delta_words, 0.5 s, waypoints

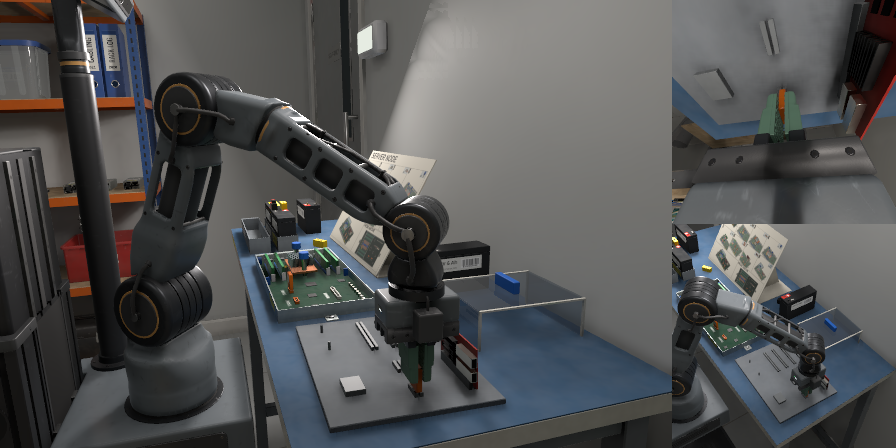R 93 319 580, -1 100 0, 98 1 21, 7. Base. Camera 362, -1 21 98, 100 3 0

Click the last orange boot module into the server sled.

R left 17 up 27 away 31 close 7 B500500500
